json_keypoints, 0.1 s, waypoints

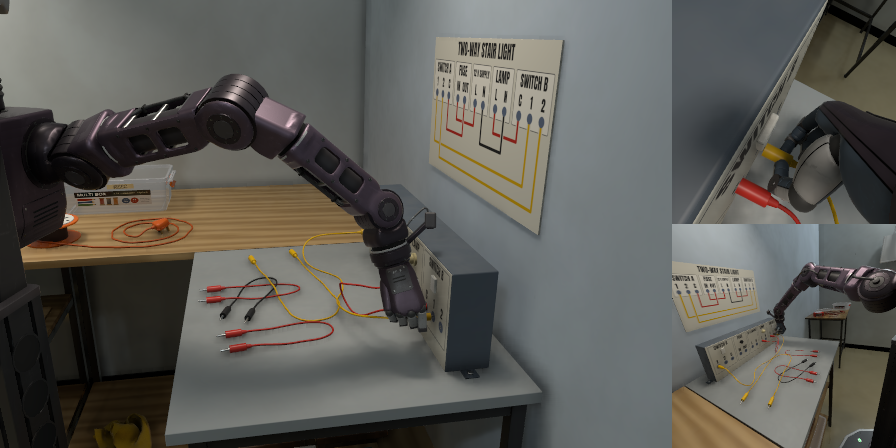R 52 -732 858, 47 -18 -87, -87 -29 -41, 1, tips 14 29 90, 15 48 92, 5 38 53, -8 36 47, -19 35 43. Base. Camera -782 -731 1309, 93 15 -32, 16 -99 0
{"arm": {"points": [-3.7, -710.5, 961.9, 61.4, -729.1, 862.2, 43.2, -735.2, 853.7], "thumb": [14.0, 29.2, 89.7], "index": [15.4, 47.8, 91.6], "middle": [5.3, 37.7, 53.0], "ring": [-8.4, 35.8, 47.0], "little": [-18.7, 35.3, 43.0]}, "base": [0.0, 0.0, 0.000]}

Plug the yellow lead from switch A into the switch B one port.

{"arm": {"points": [4.0, -721.0, 963.7, 68.8, -740.0, 864.1, 51.5, -745.9, 855.9], "thumb": [19.2, 54.4, 71.7], "index": [21.3, 23.2, 70.0], "middle": [5.3, 37.7, 52.9], "ring": [-8.4, 35.9, 46.8], "little": [-18.1, 34.5, 43.2]}, "base": [-0.4, -0.3, 0.000]}
